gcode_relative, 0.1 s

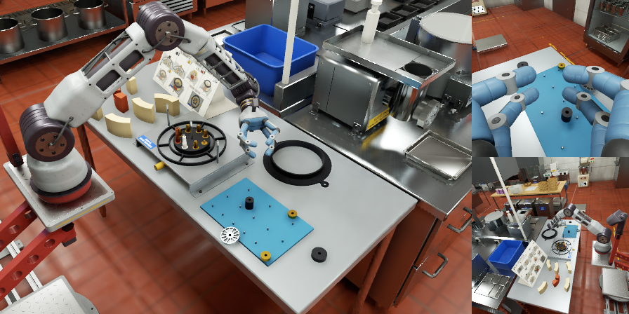R 764 -352 210, -47 -82 -32, -87 49 0, 26, tips 18 -21 131, 18 20 130, -18 22 147, -18 -23 147. Base. Camera 31 -1010 1012, 53 55 -65, 74 -67 3

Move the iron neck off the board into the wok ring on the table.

G91 G1 X0.0 Y0.0 Z0.0 A0.0 B0.0 C0.0 S26.6
M100 (base) 0.7 -12.0 0.0
